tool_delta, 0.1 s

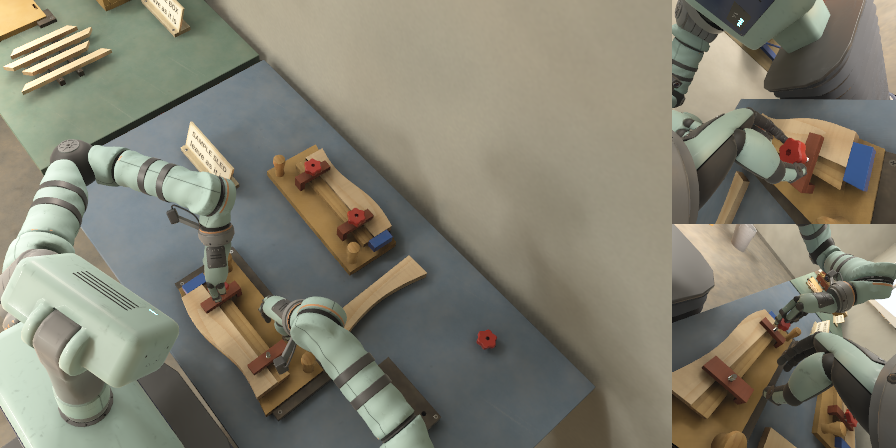R -53 1121 452, 0 100 1, -64 -1 77, 34, tips 13 16 105, 17 63 106, 3 62 105. L -174 1153 544, -1 100 1, -16 -1 99, 23, tips 14 -14 104, 13 -62 105, 5 -38 54. Base. Camera 2066, 4 86 52, 100 -5 0

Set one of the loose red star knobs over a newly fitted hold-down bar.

R500500500t500500500i500500500m500500500 L499500502500500500485t501493499i501507499m500500500 B500500500
